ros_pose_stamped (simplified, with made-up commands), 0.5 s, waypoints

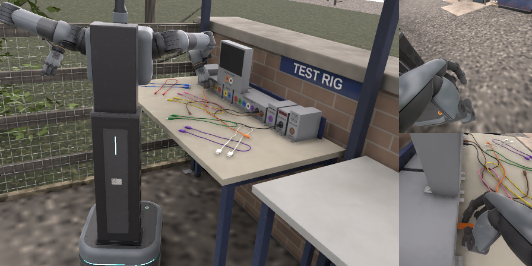R 563 -474 879, 24 -42 -88, -97 -14 -20, 0, tips 13 36 107, 25 55 110, 6 45 63, -14 43 56. L 279 441 989, 5 47 -88, 97 19 15, 19, tips 17 -22 108, 26 -70 109, 6 -44 75, -13 -40 67. Base. Camera -1668 -260 1568, 91 -7 -41, -4 -100 7
right_pose: {position: {x: 0.5633, y: -0.4737, z: 0.8788}, orientation: {x: 0.717, y: -0.651, z: 0.236, w: 0.077}}
right_gripper: {position: 0.0000}
right_thumb: {thumb_x: 0.0127, thumb_y: 0.0359, thumb_z: 0.1068}
right_index: {index_x: 0.0246, index_y: 0.0548, index_z: 0.1099}
right_middle: {middle_x: 0.0056, middle_y: 0.0452, middle_z: 0.0634}
right_ring: {ring_x: -0.0136, ring_y: 0.0428, ring_z: 0.0562}
left_pose: {position: {x: 0.2789, y: 0.4408, z: 0.9887}, orientation: {x: -0.601, y: -0.761, z: -0.205, w: 0.131}}
left_gripper: {position: 0.0185}
left_thumb: {thumb_x: 0.0174, thumb_y: -0.0220, thumb_z: 0.1078}
left_index: {index_x: 0.0261, index_y: -0.0704, index_z: 0.1087}
left_middle: {middle_x: 0.0056, middle_y: -0.0436, middle_z: 0.0747}
left_ring: {ring_x: -0.0131, ring_y: -0.0399, ring_z: 0.0670}
base: {forward: 0.0000, left: 0.0000, turn_left: 0.000}

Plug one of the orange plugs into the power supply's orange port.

right_pose: {position: {x: 0.5681, y: -0.4814, z: 0.8798}, orientation: {x: 0.716, y: -0.650, z: 0.244, w: 0.077}}
right_gripper: {position: 0.0004}
right_thumb: {thumb_x: 0.0186, thumb_y: 0.0477, thumb_z: 0.1013}
right_index: {index_x: 0.0236, index_y: 0.0411, index_z: 0.1006}
right_middle: {middle_x: 0.0056, middle_y: 0.0449, middle_z: 0.0641}
right_ring: {ring_x: -0.0134, ring_y: 0.0429, ring_z: 0.0561}
left_pose: {position: {x: 0.2799, y: 0.4398, z: 0.9888}, orientation: {x: -0.601, y: -0.761, z: -0.205, w: 0.132}}
left_gripper: {position: 0.0187}
left_thumb: {thumb_x: 0.0176, thumb_y: -0.0220, thumb_z: 0.1078}
left_index: {index_x: 0.0266, index_y: -0.0704, index_z: 0.1087}
left_middle: {middle_x: 0.0056, middle_y: -0.0433, middle_z: 0.0748}
left_ring: {ring_x: -0.0133, ring_y: -0.0399, ring_z: 0.0671}
base: {forward: 0.0001, left: 0.0000, turn_left: 0.000}
